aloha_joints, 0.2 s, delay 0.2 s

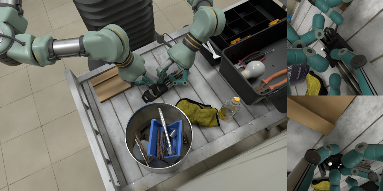R joints 75 28 -87 97 -128 87 125, 509 -60 26, 6 24 -97, -14 96 23, 10, tips 0 0 147, 17 10 108, -17 9 108. L joints 38 15 -30 88 -141 96 169, 545 -3 36, 11 -75 -65, -93 15 -33, 9, tips 0 0 146, 16 -10 108, -16 -10 109. Torso joints 206. Base. Camera 858 -147 643, -43 9 -90, 44 89 -12
[0.671, 0.260, -0.515, 1.538, -2.455, 1.678, 2.955, 0.07, 0.000, 0.000, 0.146, 0.016, -0.010, 0.108, -0.016, -0.010, 0.109, 1.306, 0.496, -1.514, 1.699, -2.229, 1.527, 2.190, 0.07, 0.000, 0.000, 0.147, 0.017, 0.010, 0.108, -0.017, 0.009, 0.108, 0.206, 0.000, 0.000, 0.000]

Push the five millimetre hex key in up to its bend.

[0.662, 0.257, -0.524, 1.524, -2.461, 1.677, 2.951, 0.17, 0.000, 0.021, 0.155, 0.016, -0.010, 0.108, -0.016, -0.010, 0.109, 1.325, 0.484, -1.509, 1.669, -2.211, 1.538, 2.167, 0.07, 0.000, -0.001, 0.147, 0.017, 0.010, 0.108, -0.017, 0.010, 0.108, 0.206, 0.000, 0.000, 0.000]
